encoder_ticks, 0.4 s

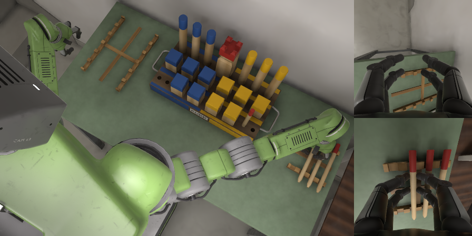R joints 39 33 24 30 21 -96 81, 514 -591 24, 0 -18 -98, 0 -98 18, 11, tips 18 -13 147, 18 14 147, -18 14 147, -18 -14 147. L joints 32 -28 44 100 146 113 -69, 422 395 103, 37 18 -91, 93 -6 37, 38, tips 18 27 147, 18 -27 147, -18 -27 147, -18 27 146. Torso joints 723. Base. Camera 52 -308 1199, 26 17 -95, 50 -87 -2
2491,2422,2322,2385,2287,958,2971,11,18,-13,147,18,14,147,-18,14,147,-18,-14,147,2412,1729,2548,3191,3708,3330,1258,38,18,27,147,18,-27,147,-18,-27,147,-18,27,146,723,0,0,2048

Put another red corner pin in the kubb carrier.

2491,2422,2322,2385,2288,958,2972,0,18,10,135,18,-17,129,-18,-18,129,-18,17,129,2413,1729,2548,3191,3708,3330,1258,38,18,27,147,18,-27,147,-18,-27,147,-18,26,146,723,0,0,2048
